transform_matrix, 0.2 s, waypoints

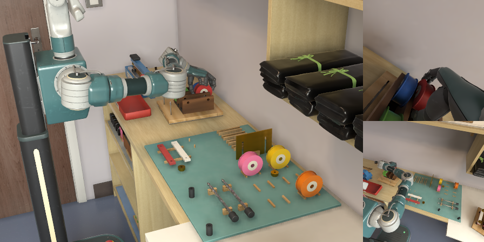R 630 198 88, 21 -3 -98, 98 -7 21, 71, tips 15 5 124, 24 91 125, 6 91 125, -10 43 56, -22 42 51. Base. Camera -57 -1569 833, 28 86 -43, 94 -33 -4
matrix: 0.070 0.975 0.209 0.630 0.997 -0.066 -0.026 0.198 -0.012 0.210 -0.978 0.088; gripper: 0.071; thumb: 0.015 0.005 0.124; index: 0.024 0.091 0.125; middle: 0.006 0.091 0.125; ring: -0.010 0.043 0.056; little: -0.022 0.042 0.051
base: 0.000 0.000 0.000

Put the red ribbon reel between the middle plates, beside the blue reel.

matrix: 0.070 0.975 0.209 0.630 0.997 -0.066 -0.026 0.198 -0.012 0.210 -0.978 0.072; gripper: 0.057; thumb: 0.016 0.016 0.125; index: 0.023 0.086 0.125; middle: 0.006 0.085 0.125; ring: -0.011 0.044 0.055; little: -0.021 0.041 0.052
base: 0.000 0.000 -0.001
